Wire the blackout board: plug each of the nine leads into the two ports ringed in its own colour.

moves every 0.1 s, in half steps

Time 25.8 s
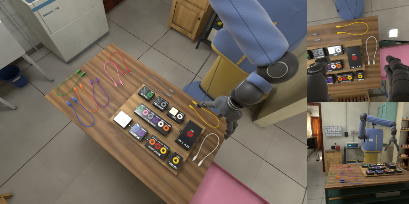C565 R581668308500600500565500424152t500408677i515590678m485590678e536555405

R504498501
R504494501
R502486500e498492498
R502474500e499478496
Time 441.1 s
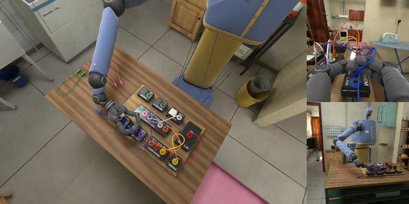C565 R493708304577520440439500421000t500488656i515500658m485517662e459641460

R502480502
R500466502
R495452503502502500500
R485436505504504503500
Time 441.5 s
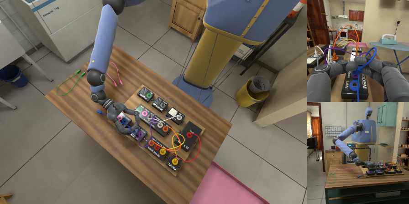C565 R492702305577521440438500421000t500488656i515500658m485517662e457639463

R472426509505506507500
R456422514510512512500
R444420515515518517500t500506497i500496498m500487493e474434540
R429416516518522522500e475422544
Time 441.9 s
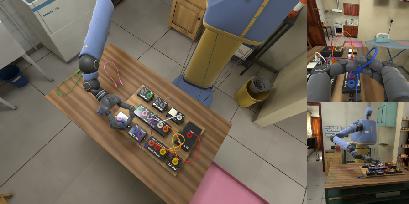C565 R482687307569531435432500427000t500488656i515500658m485517662e452628471

R423418517520526524500t500508496i500495497m500485492
R420420520521528527500t500510495i500494496m500484491
R418420520523528527500t500508496i500496497m500485492
R418418520523528527500t500510495i500494496m500484491
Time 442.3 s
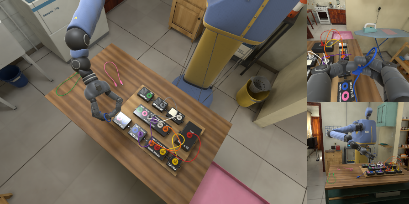C565 R464671310548552429419496442000t500489656i515499657m485517662e448613480

R419418518523528529500t500512494i500493496m500482490
R419420518523528529500t500513493i500492495m500481489e493438494
R421420517523528527500t500515492i500490494m500479488
R425420517523528527500
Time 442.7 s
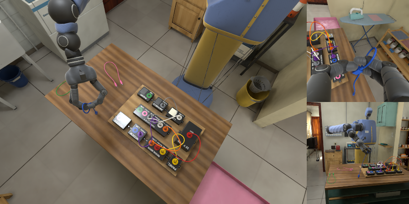C565 R445655314521570432410487459000t500490656i515499657m485517662e447600481

R434422515523528527500
R446420514523526525500
R460422508522524523500
R474430505516518520500
